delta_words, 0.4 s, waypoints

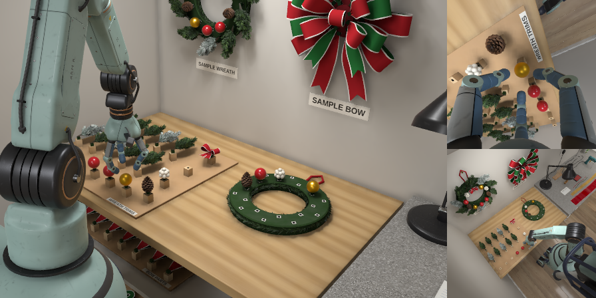R -255 582 1093, -2 100 6, -99 -2 11, 46, tips 0 -31 147, 27 16 146, -27 15 146. Base. Camera 690, 1 43 90, 100 -3 0

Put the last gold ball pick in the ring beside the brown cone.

R left 1 down 31 away 1 cw 1 close 5t500505500i496498500m504498500 B500500500
